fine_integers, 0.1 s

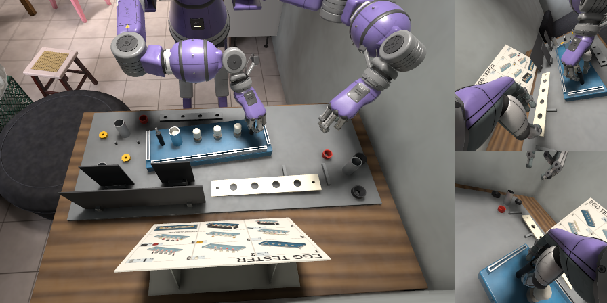R 492 181 106, 0 0 -100, 87 50 0, 26, tips 15 26 125, 23 67 125, 6 67 125, -10 40 66. L 592 376 234, 0 0 -100, -52 85 0, 34, tips 15 -22 125, 23 -72 126, 6 -71 125, -10 -40 66. Base. Camera 989 58 797, -49 4 -87, 6 100 1
49224,18071,10621,-15703,-27187,2,2605,1511,2631,12493,2321,6737,12520,582,6735,12546,-976,4032,6567,59242,37622,23406,-8550,30193,4,3419,1521,-2225,12455,2345,-7168,12557,622,-7119,12524,-1041,-3981,6574,0,0,0

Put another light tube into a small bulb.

49224,18071,11270,-15702,-27187,2,2614,1531,2641,12495,2326,6750,12513,579,6713,12547,-975,4038,6589,59234,37601,23404,-8551,30193,4,3372,1512,-2244,12476,2343,-7173,12555,612,-7056,12520,-1046,-4041,6500,4,-1,1
